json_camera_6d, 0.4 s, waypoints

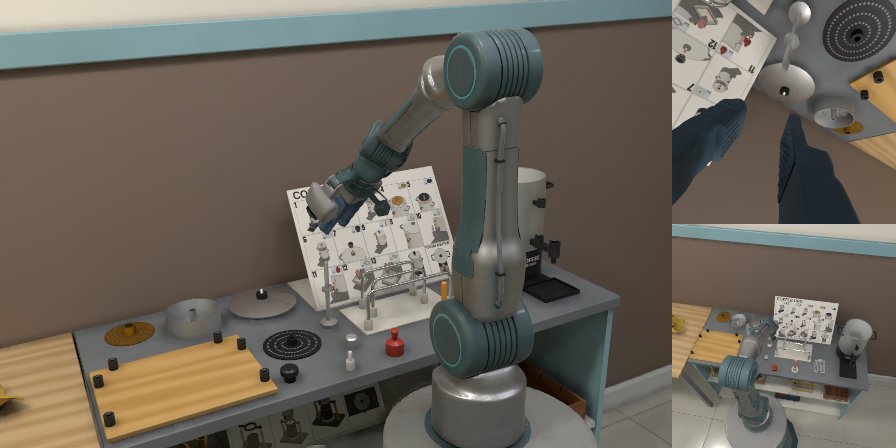R -19 2 1444, -45 60 66, -66 28 -70, 36. Base. Camera 1550, -4 -94 -33
{"arm": {"position": [-0.019, 0.002, 1.444], "rotation": [0.606, 0.748, -0.271, -0.658, 0.280, -0.699], "gripper": 0.036}, "base": [0.000, 0.000, 0.000]}

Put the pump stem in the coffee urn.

{"arm": {"position": [-0.018, 0.067, 1.473], "rotation": [0.606, 0.748, -0.271, -0.658, 0.280, -0.699], "gripper": 0.036}, "base": [0.000, 0.000, 0.000]}
